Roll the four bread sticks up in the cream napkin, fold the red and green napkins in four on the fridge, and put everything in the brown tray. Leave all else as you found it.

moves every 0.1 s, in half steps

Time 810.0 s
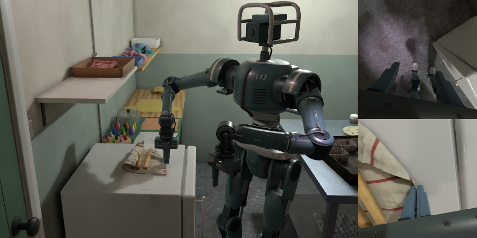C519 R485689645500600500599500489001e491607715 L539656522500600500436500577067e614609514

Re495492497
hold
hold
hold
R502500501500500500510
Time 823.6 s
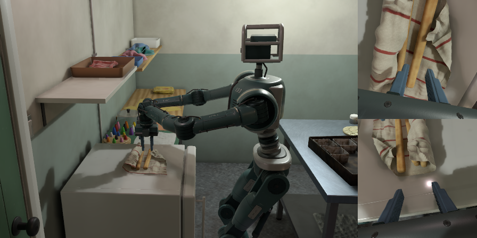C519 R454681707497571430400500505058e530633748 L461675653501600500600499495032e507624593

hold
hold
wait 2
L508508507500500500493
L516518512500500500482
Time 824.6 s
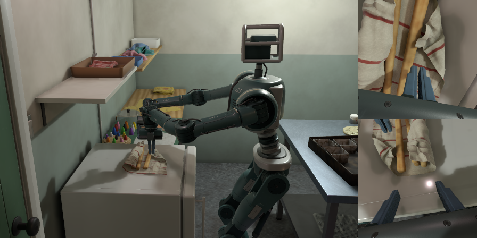C519 R454681707497571430400500505068e530633748 L467681656501600500600499496004e508627593

L506532506
L502532504
L502528501
L500522500
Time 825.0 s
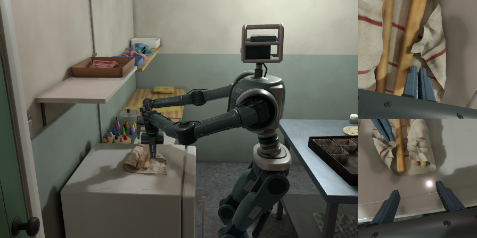C519 R454681707497571430400500505068e530633748 L468688657501600500600499497004e508630594

L496514500
L493506500
L490500501
L490498501
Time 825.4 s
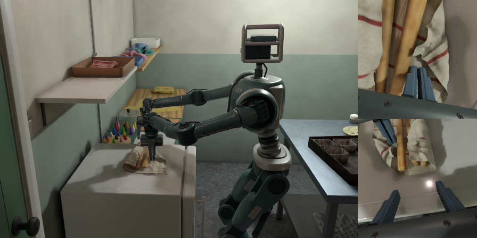C519 R454681707497571430400500505068e530633748 L467690657501600500600499497004e509631595

L490498501
L492498502
L493496500
L494494499
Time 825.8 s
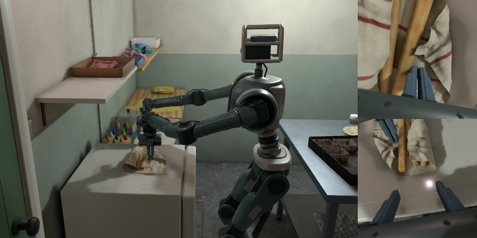C519 R454681707497571430400500505068e530633748 L465689658501600500600499497004e508631596

L496496500
L497498501
hold
hold
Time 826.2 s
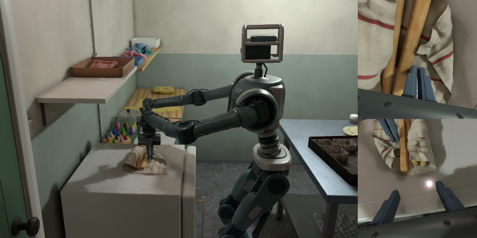C519 R454681707497571430400500505068e530633748 L464689658501600500600499497004e508630597

R499492497505500499495 L503486499499500502504
R499484495512500500489 L504472498499500502509
R499480490516500500500 L502460492
R499482490516500500495 L497458485501500498505
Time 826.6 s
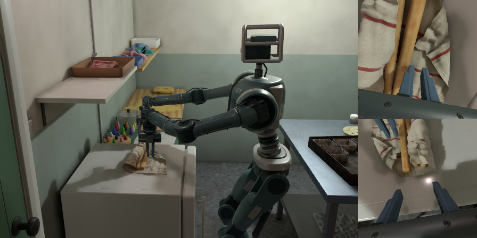C519 R453678706497576435400500505057e529631748 L465683657500600499600500497013e508628595

R497486489516500500500 L490458473
R497488489514500499496 L483460462500500500505
R498490487513500498500 L478468455
R500490488513500498496 L475476451500500500503
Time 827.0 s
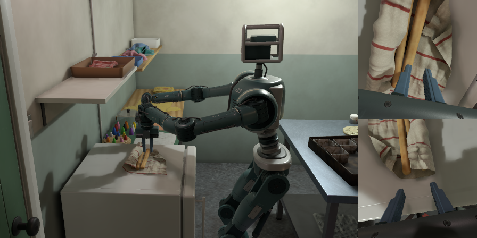C519 R453675703497582443400500505048e528627747 L461675649500600500600500497023e508624590

R500494488512500500500 L476482454505500499500
R498492487512500500500 L477490456512500500500e506492462
R496492486512500500500 L474496457514500499500
R497492485512500500495 L474496457516502500505
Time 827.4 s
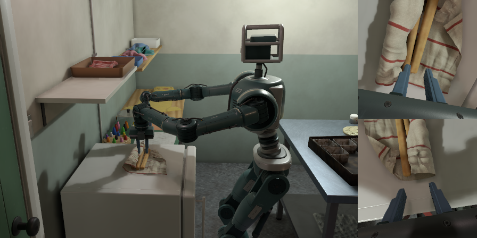C519 R453674700498587451400500505044e526625745 L456673640501600507600500497026e509623582

R498492487512500500500 L473496459516502500500
R498492487512500500497 L472496456516500500500
R496494486512500500500 L471496455517500498500
R496496486510500499500 L470498457516502500504
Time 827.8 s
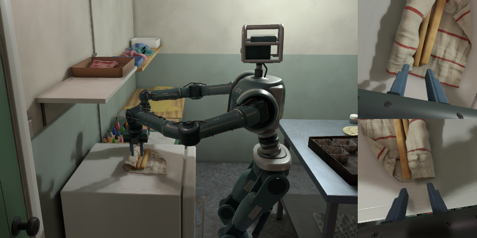C519 R452672698498591459400500505037e525622742 L450672630501598519600500496031e511624576

R497496489507500500500 L476500465512502500500
R500498493507500500500 L482500475509500501500
L491500488
R499500497
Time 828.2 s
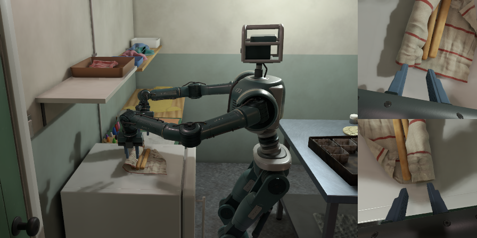C519 R452672696498593463400500505037e523621740 L446672625501597526600500495035e512624574

L500500500
hold
hold
L499500497502494497500
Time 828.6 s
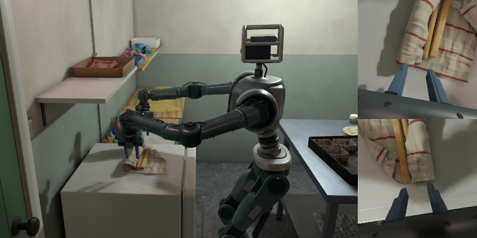C519 R452672696498593463400500505037e523621740 L446672625501597526600500496035e512624574

R501500498502500501497 L501500494506486494500
R500500496504500500497 L502500489510478492500
R501500494505500499500 L500500488512474488500
R502500492505500499500 L498500487513472486500
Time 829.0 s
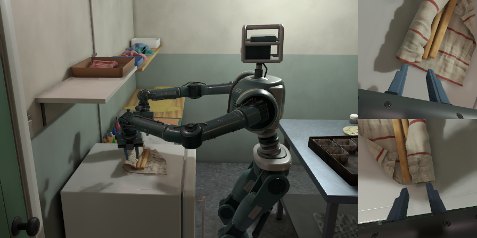C519 R452672695498594465400500505034e523620739 L446671623503595532599494510035e513625573

R501502494504500500500 L500500488512472488500
R501502494504500500500 L500500488512470488500
R501500494504500500500 L499500490512470488500
R501500494505500499500 L499500490512470488500
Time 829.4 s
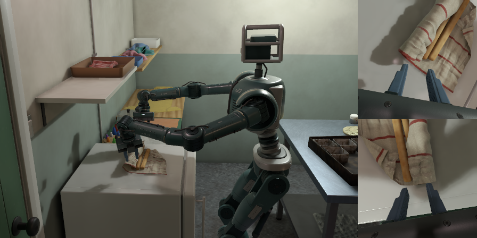C519 R452672693498595468400500505034e523620738 L446671620503591541594483530035e514627570

R501500494505500499500 L498502492512472488500
R500500496504500500500 L497500494512472488500e508502486
R502502497504500500500 L499500495512472488497
R502502497504500500500 L500500496512472488500
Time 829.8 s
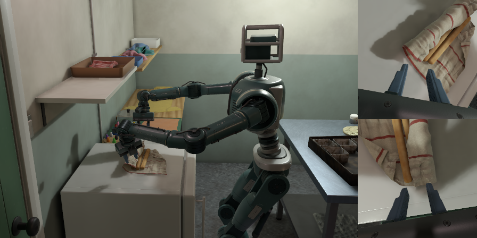C519 R452672692499596472400500505034e522619736 L446672619502587549584472547035e516628567

R500500496504500500500 L499502497513472486500
R501500494505500499500 L498502499513472486500
R501500494505500499497 L497502501513472486500
R500500496504500500500 L499502502513474486500
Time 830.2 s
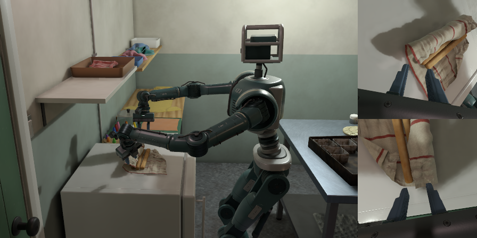C519 R453672691499597476400501505030e521618734 L445672618499582557569459560032e518630565

R499502497504500500500 L501502503514474485500
R500502496504500500500 L501504503513476482500
R500502496504500500500 L499506502514476480500
R500502496504500500500 L498506503513476482500
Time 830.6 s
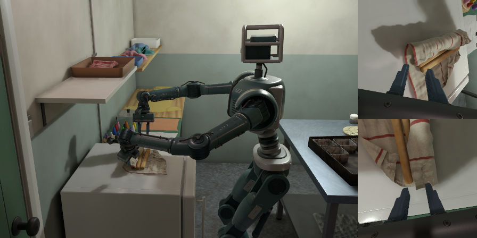C519 R453672690499598479400500505031e521618733 L445673619498576565550445567032e520633564

R502502497504500500500 L500506504515476483500
R502502497504500500500 L500506504515476483500
R500502496504500500500 L498506503513476482500
R500502496505500499500 L498508503514476480500
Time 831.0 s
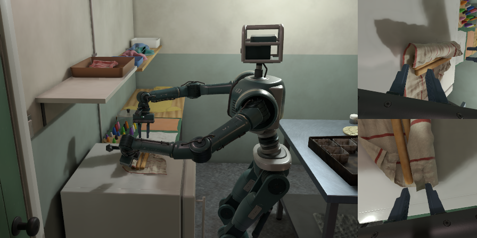C519 R453673689499598482400500505031e521618731 L445674620495570572530433568032e521636563

R502504497 L498510503513476482500
R502504497504500500500 L498510503513476482500e512508491
R501504498504500500500 L497508505515476483500e512508491
R500502496504500500500 L497510505515474483500
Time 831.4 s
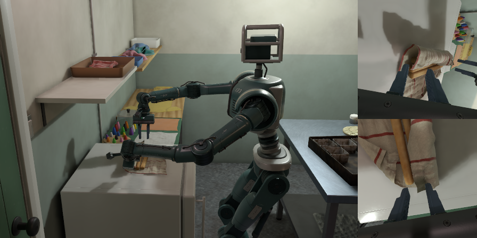C519 R453674689499599485400500505031e520617730 L445676621491563577508423564032e523638562

R500502496 L497510505513476482500
R499502497503500499500 L497508505511482485500
R500502500503500499500 L499506506508488491500
L501504503503494495500
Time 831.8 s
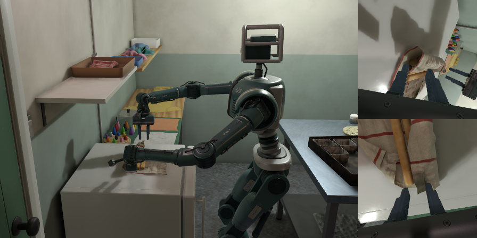C519 R453674688500599488400500505031e520617728 L444678622486558580491418557032e525641561

L500500500501498498500
R500500500
L500500500
hold
R500504500 L500504504
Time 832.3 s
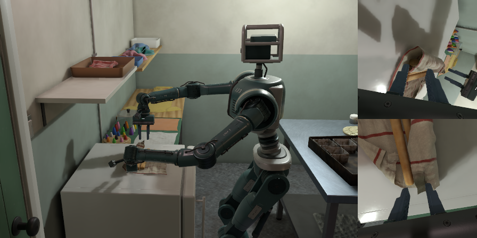C519 R453674688500599488400500505031e520617728 L444678622486557581490418556032e525641561

R498508499 L499506509
R498512499 L497510512
R500514500502500501500 L498512515
R499514502 L497512517
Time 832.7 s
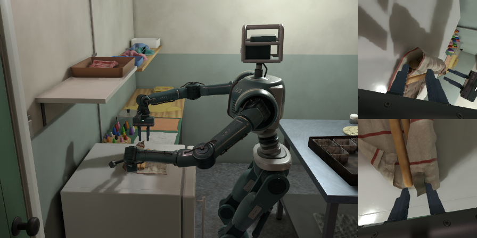C519 R453677688499599488400500505031e520618727 L444680625486557581490418557032e525642563

R499514502503500499500 L497512517
R498516499 L497512517
R498514499 L497514517
R498510499 L496510514
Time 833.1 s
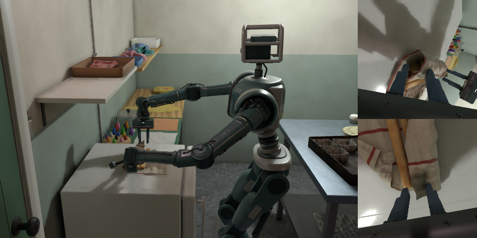C519 R453680688500599489400500505031e520619726 L443683628486557581490418556032e524643565

R500508500 L498506511
R500504500
L500502500
hold
R500500500
hold
